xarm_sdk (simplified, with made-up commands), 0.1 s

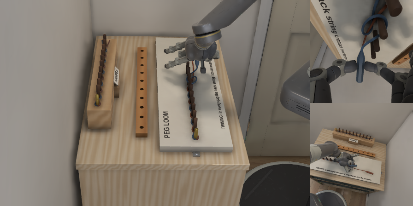R 510 173 901, 41 -46 -79, 74 67 0, 12, tips 0 -21 158, 30 112 167, 0 15 160, -30 114 166. Base. Camera -327 1425 1862, 50 -60 -62, -76 -65 2
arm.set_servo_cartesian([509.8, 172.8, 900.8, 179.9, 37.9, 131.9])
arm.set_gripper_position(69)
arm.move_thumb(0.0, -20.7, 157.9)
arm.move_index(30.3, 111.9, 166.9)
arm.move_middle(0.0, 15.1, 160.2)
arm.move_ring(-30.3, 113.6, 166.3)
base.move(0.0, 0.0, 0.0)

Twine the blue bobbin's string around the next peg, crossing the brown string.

arm.set_servo_cartesian([528.0, 142.5, 900.2, 180.2, 32.9, 132.1])
arm.set_gripper_position(0)
arm.move_thumb(0.0, -18.7, 157.2)
arm.move_index(30.3, 112.0, 166.8)
arm.move_middle(0.0, 11.4, 158.4)
arm.move_ring(-30.3, 117.0, 163.5)
